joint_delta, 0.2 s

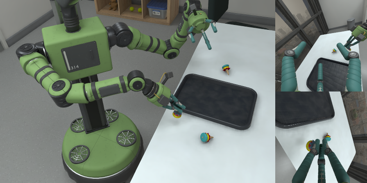R joints 86 -14 -81 66 -108 50 -70, 502 311 868, 28 69 -66, 34 57 74, 10. L joints -1 54 73 117 -85 86 -9, 376 480 1070, 95 -25 -18, -25 -97 4, 91. Torso joints 548. Camera 1112 -62 1618, -70 23 -68, 35 93 -6

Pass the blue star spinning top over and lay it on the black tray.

R470510554480571497511491 L491502486505516506580463
